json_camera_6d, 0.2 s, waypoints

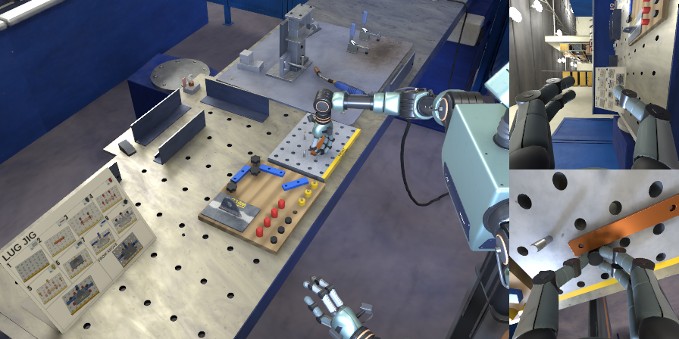R 265 -77 1939, 6 74 68, 78 -45 43, 14, tips 0 -16 144, 12 15 146, -12 14 146. L 137 300 1193, -63 -52 58, -2 75 66, 55, tips 0 37 145, 12 -35 146, -12 -35 146. Base. Camera 1283, -3 -74 -67
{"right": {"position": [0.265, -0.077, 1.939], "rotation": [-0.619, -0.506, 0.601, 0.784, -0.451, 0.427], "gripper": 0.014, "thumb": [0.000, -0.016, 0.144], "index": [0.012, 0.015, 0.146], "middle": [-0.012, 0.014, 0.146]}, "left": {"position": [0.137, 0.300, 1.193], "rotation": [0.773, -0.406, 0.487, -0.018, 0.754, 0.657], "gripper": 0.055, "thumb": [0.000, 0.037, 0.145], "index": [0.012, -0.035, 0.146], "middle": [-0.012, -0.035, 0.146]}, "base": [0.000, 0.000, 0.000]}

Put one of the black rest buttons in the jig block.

{"right": {"position": [0.265, -0.073, 1.942], "rotation": [-0.619, -0.506, 0.600, 0.783, -0.451, 0.427], "gripper": 0.000, "thumb": [0.000, 0.001, 0.136], "index": [0.012, 0.000, 0.140], "middle": [-0.012, 0.002, 0.141]}, "left": {"position": [0.137, 0.300, 1.193], "rotation": [0.773, -0.406, 0.487, -0.018, 0.754, 0.657], "gripper": 0.056, "thumb": [0.000, 0.037, 0.145], "index": [0.012, -0.036, 0.146], "middle": [-0.012, -0.036, 0.146]}, "base": [0.000, 0.000, 0.000]}
